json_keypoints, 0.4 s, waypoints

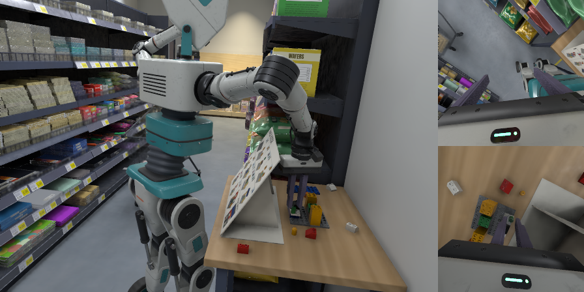R 204 -467 68, 0 0 -100, -84 54 0, 24. L 270 279 410, 0 0 -100, 0 -100 0, 128. Base. Camera -581 -958 520, 63 72 -29, 76 -65 5
{"right": {"points": [203.6, -466.9, 187.8, 222.1, -478.8, 67.9, 185.6, -455.1, 67.8]}, "left": {"points": [270.7, 279.3, 529.7, 270.4, 205.3, 409.7, 270.1, 353.3, 409.6]}, "base": [0.0, 0.0, 0.000]}

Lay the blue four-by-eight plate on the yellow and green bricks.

{"right": {"points": [231.1, -450.8, 227.8, 250.7, -459.7, 107.8, 211.1, -441.5, 107.9]}, "left": {"points": [270.4, 279.1, 529.5, 270.5, 204.9, 409.6, 270.2, 352.9, 409.4]}, "base": [-0.2, 0.0, 0.000]}
